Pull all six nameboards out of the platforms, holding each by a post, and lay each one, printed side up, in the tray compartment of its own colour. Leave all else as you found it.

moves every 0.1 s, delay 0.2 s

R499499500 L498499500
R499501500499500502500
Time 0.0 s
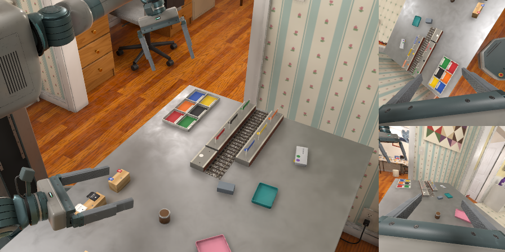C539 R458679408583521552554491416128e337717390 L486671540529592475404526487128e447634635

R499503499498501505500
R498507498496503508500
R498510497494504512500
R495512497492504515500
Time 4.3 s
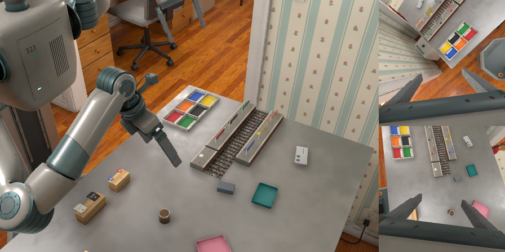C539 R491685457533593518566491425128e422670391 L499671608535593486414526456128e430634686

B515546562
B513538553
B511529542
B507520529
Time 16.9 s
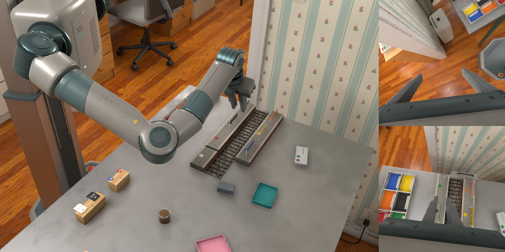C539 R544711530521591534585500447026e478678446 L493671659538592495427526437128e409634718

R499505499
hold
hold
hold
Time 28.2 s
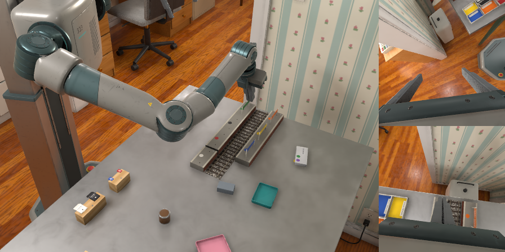C539 R557715552522591535585500447002e487675467 L493671659538592495427526437128e409634718

R499481500499500501500
R495477498501500502500
R487474496503501504500
R477476492507502508500
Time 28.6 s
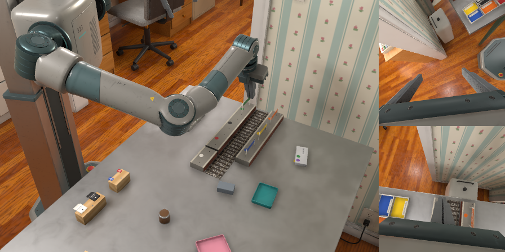C539 R558710552520593532585500447002e490670469 L493671659538593495427526437128e409634718

R467480488510503512500
R460488485513504515500e486518476
R456494484514504516500e482525474
R454499484514505517500
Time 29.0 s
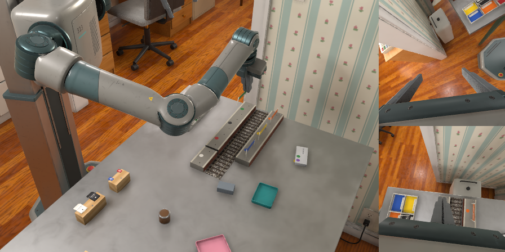C539 R552703550514592538583510446002e488670465 L493671659538592495427526437128e409634718

R454502484514504517500
R454504484514504517500
R454506484515504517500
R454509484514505517500
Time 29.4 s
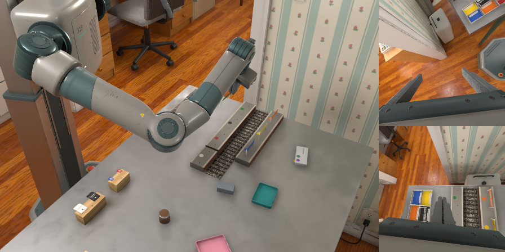C539 R537702545500586551576533445002e482678455 L493671659538592495427526437128e409634718

R454512484514504517500
R456514485514504516500
R460515486513504514500
R466516488511503512500
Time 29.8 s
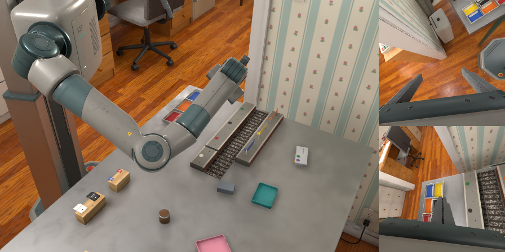C539 R520706539486573566563559449002e468692443 L493671659538592495427526437128e409634718

R472516491509502510500
R479516493506501507500
R486514496504501505500
R492510497
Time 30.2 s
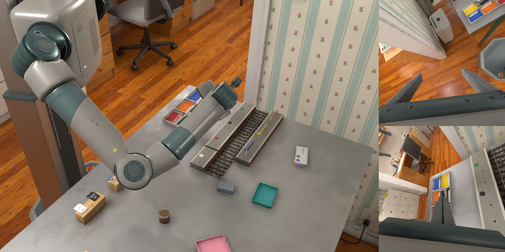C539 R510711535479563575553572454002e459699438 L493671659538592495427526437128e409634718

R496507498
hold
hold
R499500500
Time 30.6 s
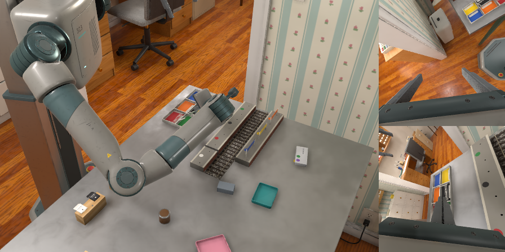C539 R507715534477559577549576456002e455703437 L493671659538592495427526437128e409634718

hold
hold
R499505500
R498509500
R498511500
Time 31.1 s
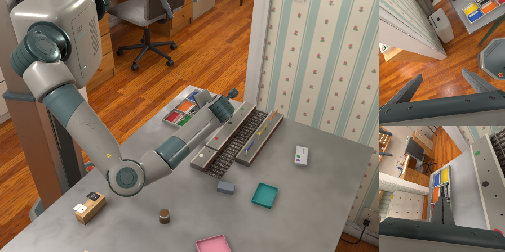C539 R507716534477559577549575456002e455703437 L493671659538592495427526437128e409634718

R499509499
R499506499
R499503499
hold
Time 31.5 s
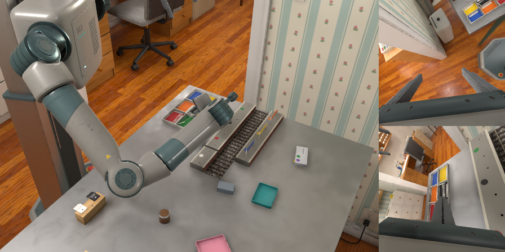C539 R507719534477559577549576456002e454704438 L493671659538592495427526437128e409634718

R499500499500500500510
R499500499500500500508
hold
hold
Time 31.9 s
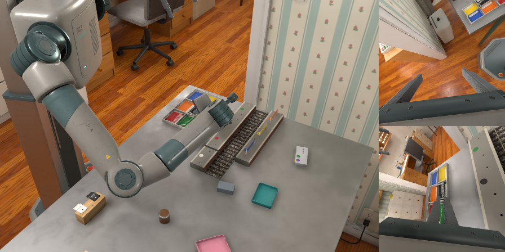C539 R507720534477559577549575456011e454704438 L493671659538592495427526437128e409634718

hold
R501498498e501502503
R503495497
R506490495
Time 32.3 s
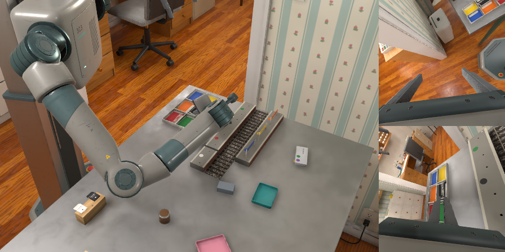C539 R507720534477560577549575456010e454705438 L493671659538592495427526437128e409634718

R509484493
R515479487498500497500
R522476481495499493516
R530476474492497489500
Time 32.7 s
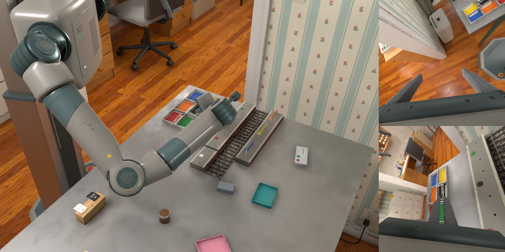C539 R510716532478560577549575456010e456702438 L493671659538592495427526437128e409634718

R536477469489496486500
R539480466487496484500
R539483465486496483500
R539486465486496482500
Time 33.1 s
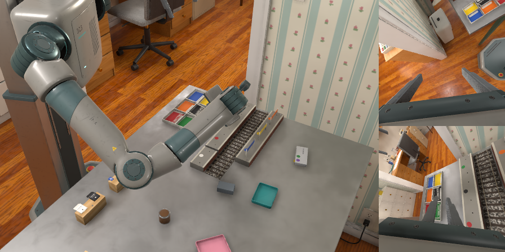C539 R522708522485571569561562450026e464691436 L493671659538592495427526437128e409634718

R538489465486496482500
R537491465486496482500
R537493466486496482500
R537496466486496482500
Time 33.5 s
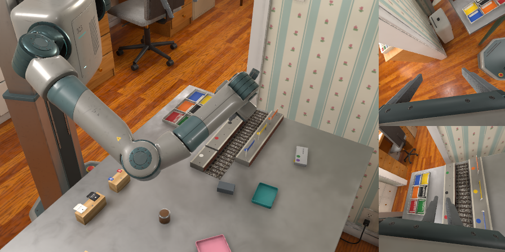C539 R534705512496581558573542446026e468683434 L493671659538592495427526437128e409634718

R536500467486496483500
R533503469487496484500
R528507473488497486500
R521510480491497489500
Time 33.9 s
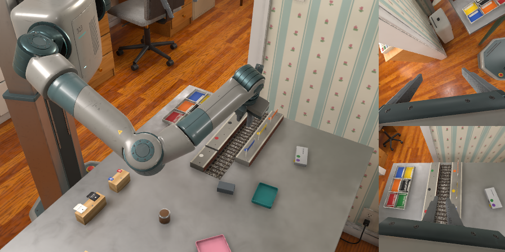C539 R547704501511589544582517446026e470676432 L493671659538592495427526437128e409634718

R514512486494498492500
R507510492
R503508496
hold
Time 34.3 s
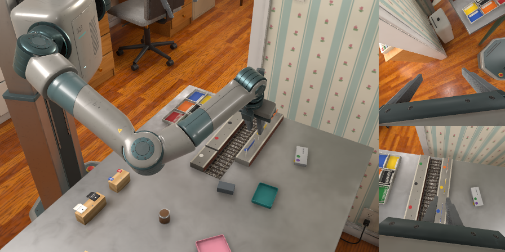C539 R554708495521591536585501448026e470674431 L493671659538592495427526437128e409634718

hold
R499500499
hold
hold
hold
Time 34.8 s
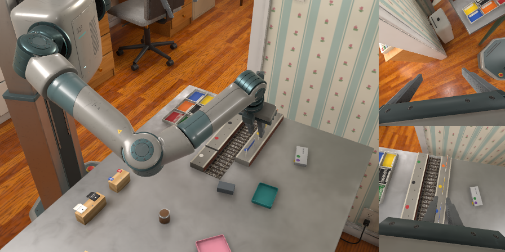C539 R555709494521591536585501447026e470675431 L493671659538592495427526437128e409634718

hold
R499506499
R499512499e497510503
R499515499
R499513499
R499508499499500499500
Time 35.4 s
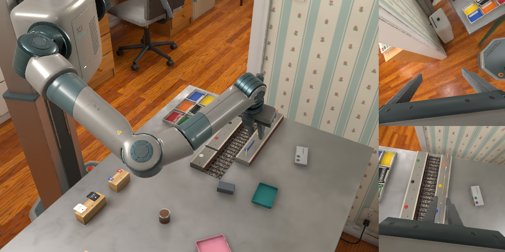C539 R555712494521591536585501447026e469676431 L493671659538592495427526437128e409634718

R498505499
hold
R499500499500500500500
hold
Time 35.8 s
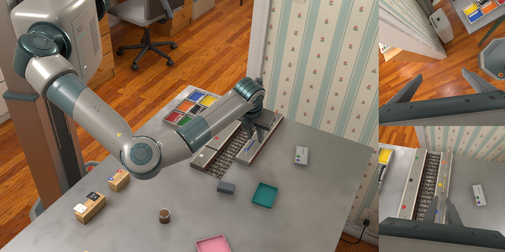C539 R555715494522591535585500447026e469678432 L493671659538592495427526437128e409634718

R499499500500500500493
hold
R499499500500500500493
hold
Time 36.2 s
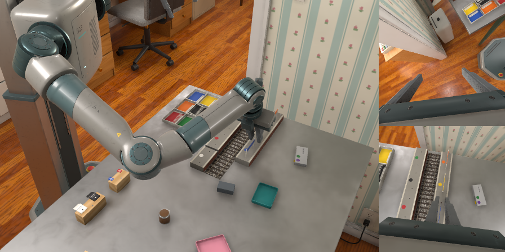C539 R555715494522591535585500447019e469678432 L493671659538592495427526437128e409634718

R499499499500500500496
hold
R499499499500500500497
hold
